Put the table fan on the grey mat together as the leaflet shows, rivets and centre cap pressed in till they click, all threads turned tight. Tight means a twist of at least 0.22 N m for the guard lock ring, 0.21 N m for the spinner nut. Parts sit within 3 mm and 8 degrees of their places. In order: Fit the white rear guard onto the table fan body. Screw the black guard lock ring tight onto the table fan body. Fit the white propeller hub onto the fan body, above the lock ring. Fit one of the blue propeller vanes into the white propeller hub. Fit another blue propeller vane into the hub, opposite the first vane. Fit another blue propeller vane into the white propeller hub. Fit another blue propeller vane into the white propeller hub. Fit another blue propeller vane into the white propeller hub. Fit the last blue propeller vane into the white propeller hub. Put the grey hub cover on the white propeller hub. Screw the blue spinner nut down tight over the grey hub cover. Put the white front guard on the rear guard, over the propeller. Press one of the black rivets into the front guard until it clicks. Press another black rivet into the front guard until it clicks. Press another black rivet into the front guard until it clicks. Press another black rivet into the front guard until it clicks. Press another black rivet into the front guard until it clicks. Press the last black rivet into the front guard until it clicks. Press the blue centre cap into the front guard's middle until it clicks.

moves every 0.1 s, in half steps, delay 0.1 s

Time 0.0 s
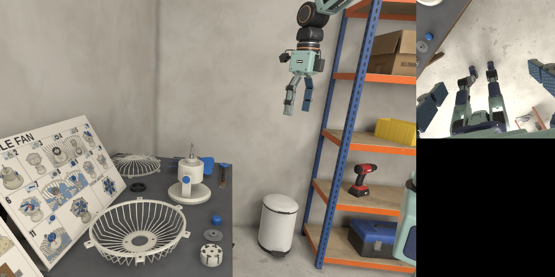C515 R571525447500600501563500577138e606422373

hold
B500499501
B502497502
B503494504
B505491507
B507488510
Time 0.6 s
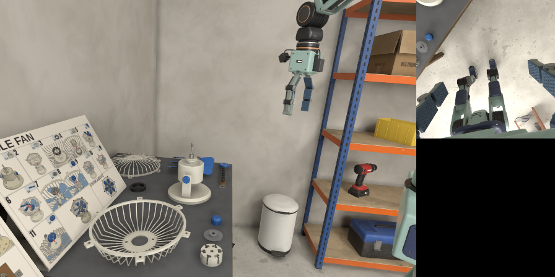C515 R571525448500600501563500578138e606422374

B508485512
B509482514
B511479516
B513477518
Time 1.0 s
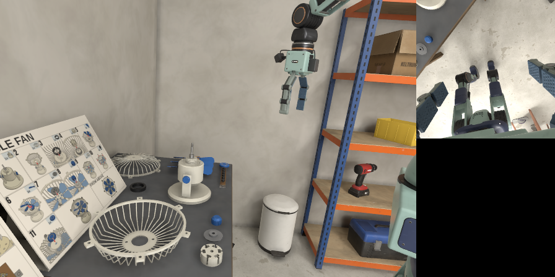C515 R569525453500600501560499580138e607422381

B514475520
B515473521
B516471522
B518469524
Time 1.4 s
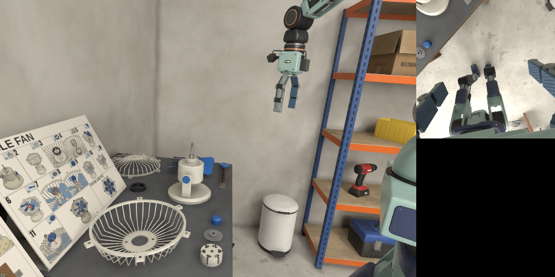C515 R565525462500600501555499583138e607422392

B518468526
B519466527
B520464528
B520464528
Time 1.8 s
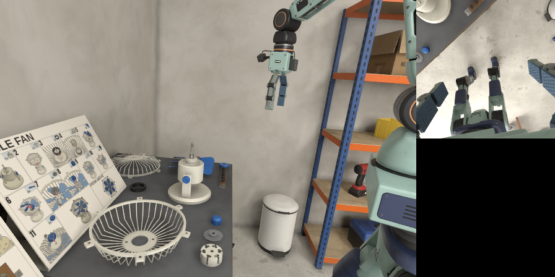C515 R559525473500600501548499588138e607422407

B521462530
B522461531
B522462530
B522462530
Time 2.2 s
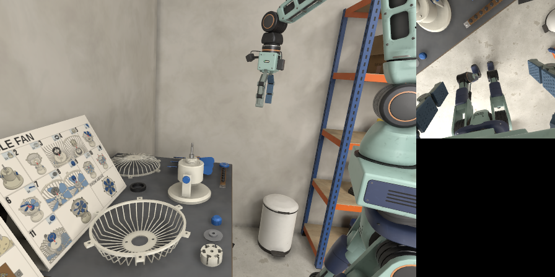C515 R552525486499600501540500592138e605422424

B521463529
B521463529
B521463529
B520464528
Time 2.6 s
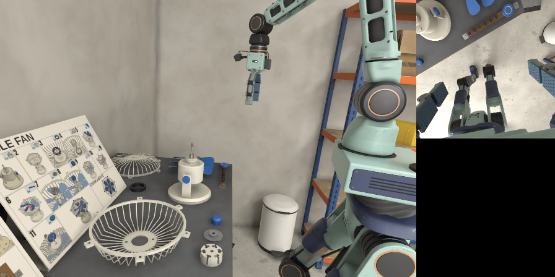C515 R543525497499600501532499595138e602422441

B520464528
B519465527
B518468526
B517469525
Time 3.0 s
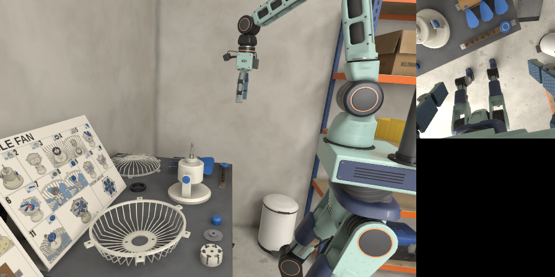C515 R533525508499600501523500597138e597422456

B516471523
B515473521
B514475519
B513477518
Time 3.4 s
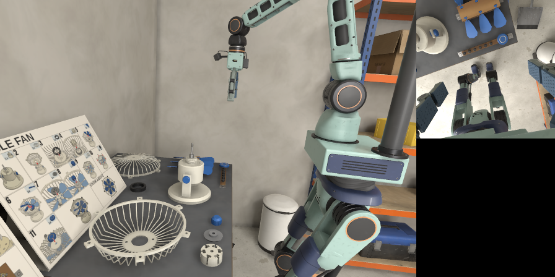C515 R525525516499600501516500599138e592422468

B511481515
B509483513
B507486511
B506488509
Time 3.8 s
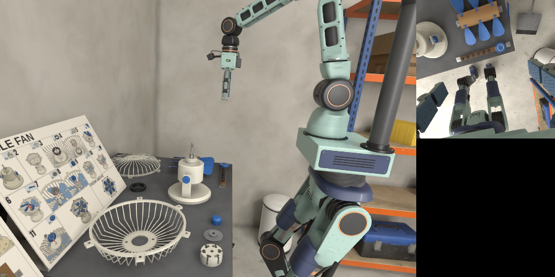C515 R519525520499600500511500599138e588422477

B505491507
B503494505
hold
hold
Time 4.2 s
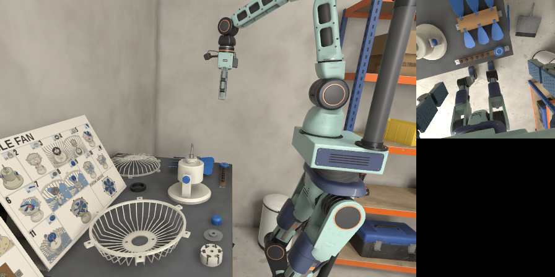C515 R516525523499600500509500600138e586422481

hold
hold
hold
R497504488
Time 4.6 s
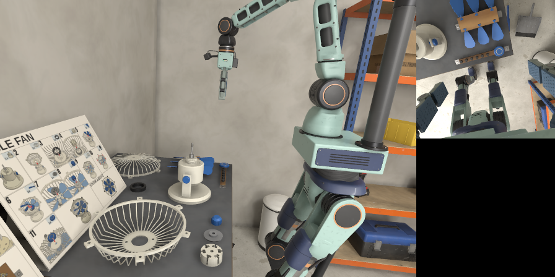C515 R516525523499600500509500600138e586422481

R490510473
R483518449500496500500
R476526427500492500500
R471534410500490500500
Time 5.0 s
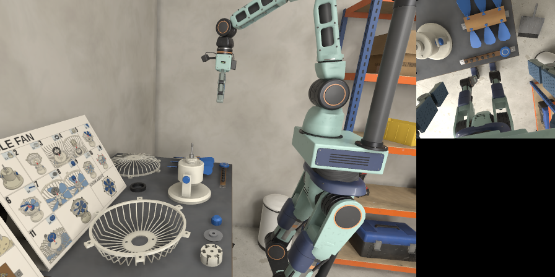C515 R513528514499600500507500600138e586423480

R466538398500490500500
R466538398500488500500
R466538396498488500500
R466540396498488500500
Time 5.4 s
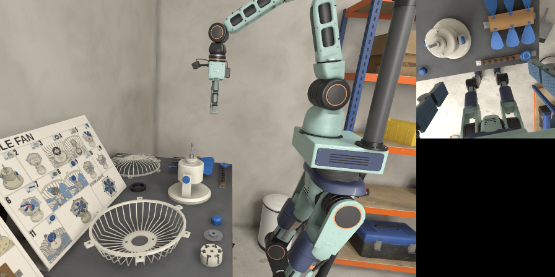C515 R506536492500600501499499600138e582424476

R464540398498488500500
R469536408498490500500
R473532421500492500500
R481522443
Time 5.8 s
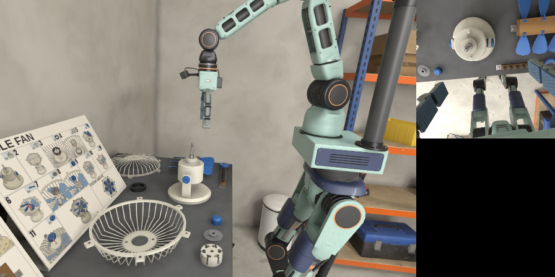C515 R498545471501600501491500600138e572427470

R488514465
R495506486
hold
R500500500
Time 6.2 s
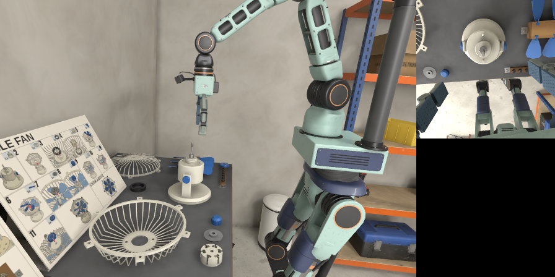C515 R496547464501600501490499599138e568429467

hold
R500500498
R495504490
R491512477500496500460
R483520453500486500460
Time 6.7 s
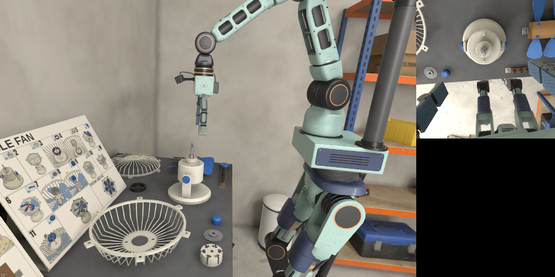C515 R496548463500600500490500599138e568429467

R476528431500476500460
R475538415498466500460
R474550405498458502460
R476560403498456502460
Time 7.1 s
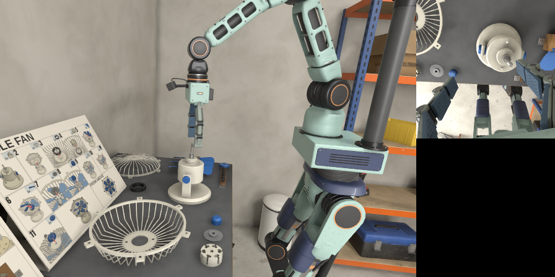C515 R491554449501600500473500596101e561434462

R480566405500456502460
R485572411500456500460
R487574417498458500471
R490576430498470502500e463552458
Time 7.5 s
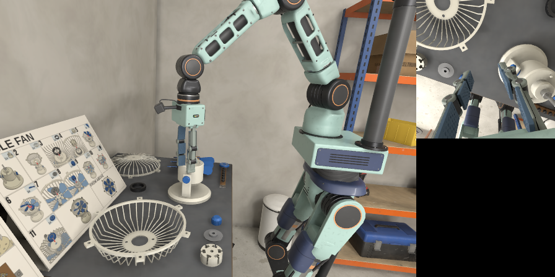C515 R486568428501600501442500582043e550444453

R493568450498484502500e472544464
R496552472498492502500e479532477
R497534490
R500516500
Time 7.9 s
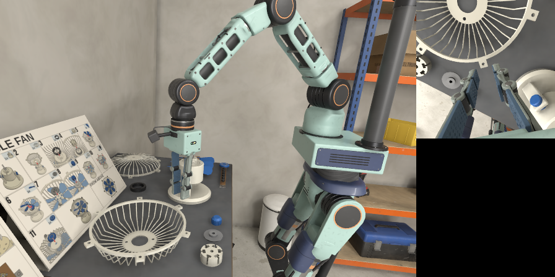C515 R484583416500600500430500571028e542454445

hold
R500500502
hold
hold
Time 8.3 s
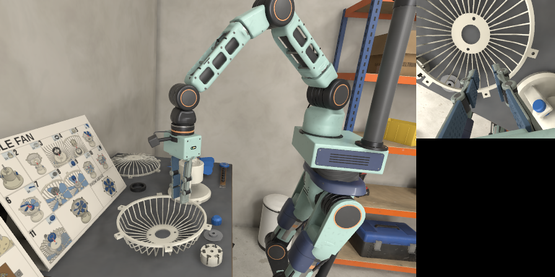C515 R485585416500600500430500571028e542455445

R512500507
R529502518
R548502531500498500500
R562500540
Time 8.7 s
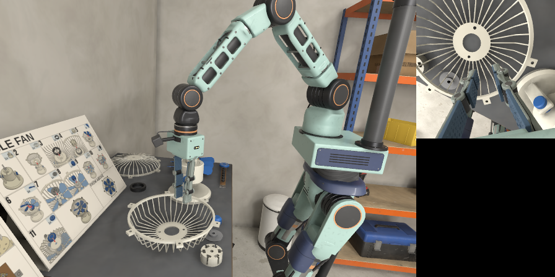C515 R487585418500600500430500571028e543453446

R556498535
R537498524
R517500511
hold
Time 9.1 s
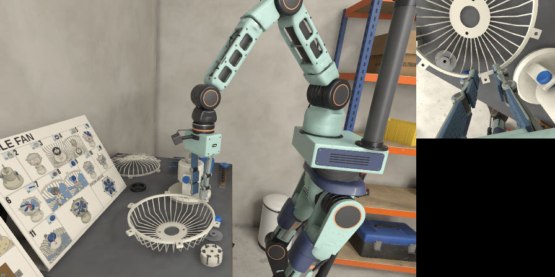C515 R499585425499600500429500571028e548447449

hold
hold
R508502506
R519502513
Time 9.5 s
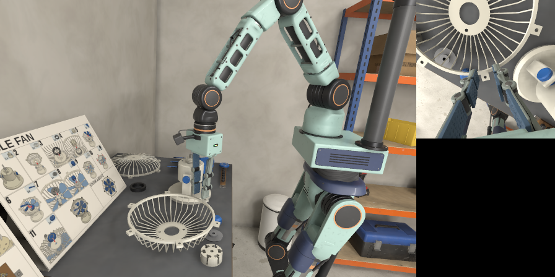C515 R499585426500600500429500571028e548446449

R523500515
R521498515
R512500507
R504500502
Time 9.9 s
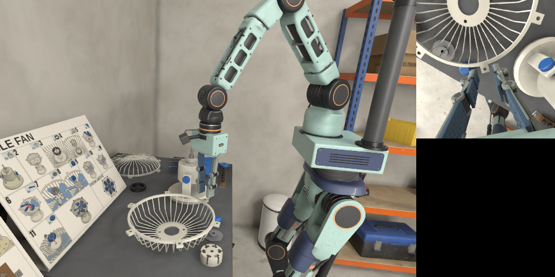C515 R504586429500600500429500571028e550444450

R500500500
hold
R500502500
R500512500
R500524500
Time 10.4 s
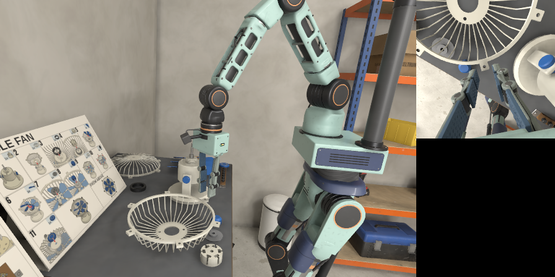C515 R504586429500600500429500571028e550444451

R500536500
R500540500
R498532500
R500520500
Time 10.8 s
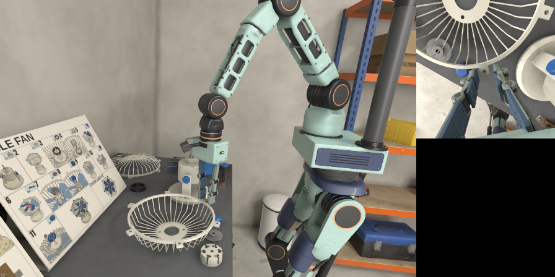C515 R504593429500600500429500571028e546448449

R500510500
hold
hold
R500498500500500500472
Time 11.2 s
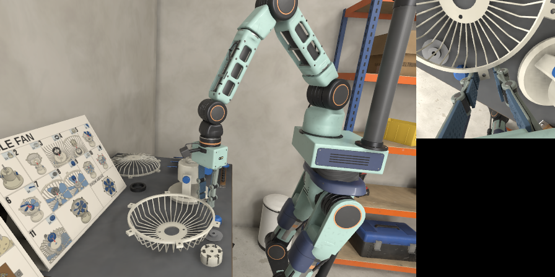C515 R504596429500600500429500571028e544450448

hold
R500500500
hold
hold
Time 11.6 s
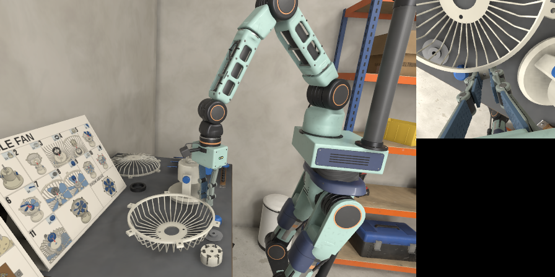C515 R504595429500600500429500571015e544450448

hold
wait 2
R500486500
R500470500
R500450502
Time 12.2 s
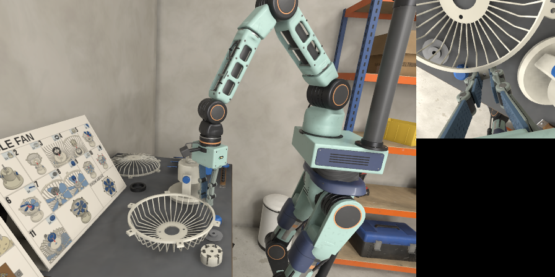C515 R504594429500600500429500571015e545450448

R502434506
R507418522
R512410537
R515406545
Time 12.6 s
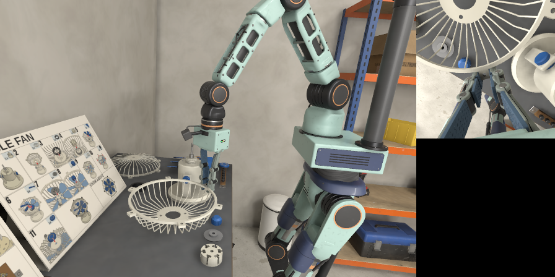C515 R505581431500600500429500571015e553441453

R519406549
R519408549
R519410549500506498500
R523414555500520498500
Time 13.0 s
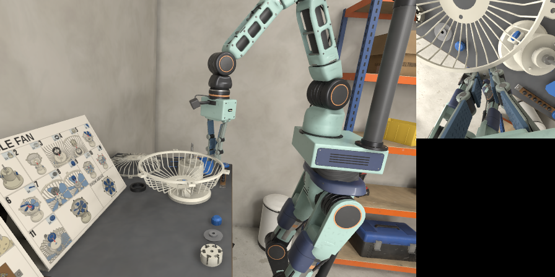C515 R509560441499600500429500571015e568429463

R526422563500532500500
R527440577502540500500
R527464587502542498500
R525488589500536498500
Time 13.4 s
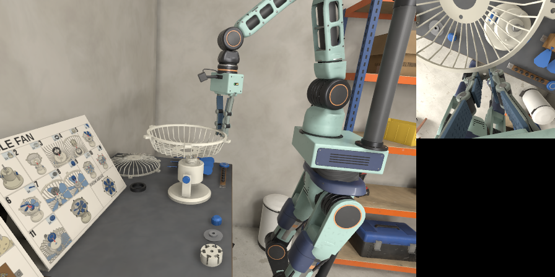C515 R514543456499600500446500584015e585423471

R523504585500528500500
R518512563502516500500
R510510539502506500500
R503506518
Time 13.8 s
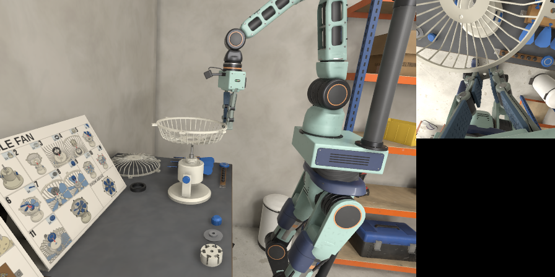C515 R520543473500600499466501594015e591421474

hold
hold
R500500500
hold
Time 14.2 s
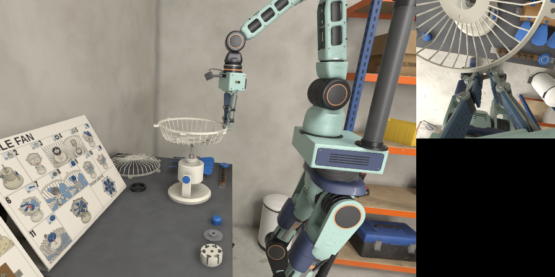C515 R520543475500600500466500594015e590421475

R500510500
R500522498500502502500
R500534498
R500542500
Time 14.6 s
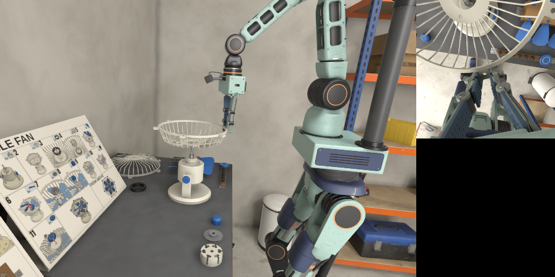C515 R520547475500600500467500594015e589422474

R500544500498500500500
R500542500
R500538500
R500534500
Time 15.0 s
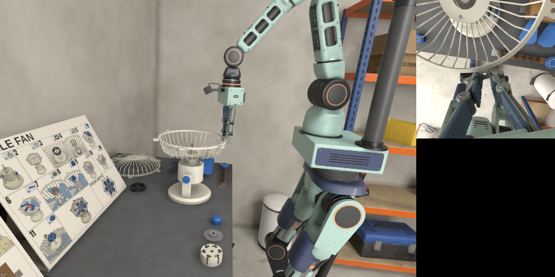C515 R520557475500600500467500594015e582423474

R500526500
R502520500
R500516500
R500516500
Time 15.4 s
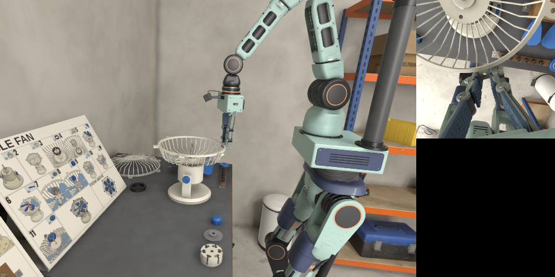C515 R520562475500600500467500594015e577425473

R500512500
R500506500
R500502500
hold
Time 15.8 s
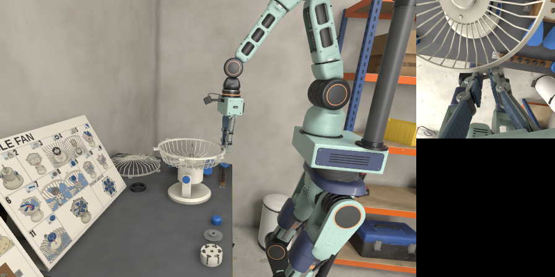C515 R520564475500600500467500594015e575426473

R500502500
hold
R500502500500500498515
hold
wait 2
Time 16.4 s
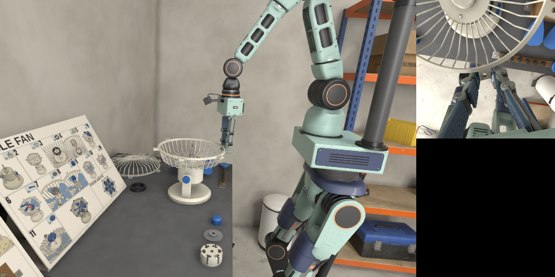C515 R520565475500600499467501594029e574426473

R500498500
R500486500
R498470500
R498458500
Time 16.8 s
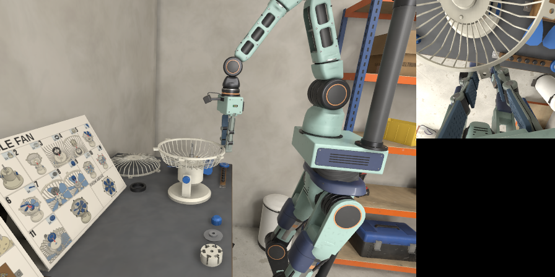C515 R520563475500600499467501594030e575425473

R492450500500498500500
R470448500500490500500
R444448497500476500540
R416452495500452500540
